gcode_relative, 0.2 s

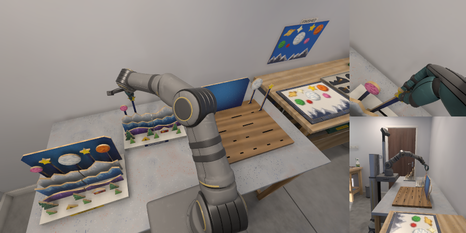R 642 160 227, 4 3 -100, 100 -9 4, 1, tips 12 32 105, 17 45 106, 3 47 105. Base. Head -18 49. Camera 14 135 760, 62 -20 -75, -31 -95 0

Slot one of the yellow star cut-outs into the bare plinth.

G91 G1 X-0.3 Y0.0 Z-5.5 A0.0 B0.0 C0.0 S0.0
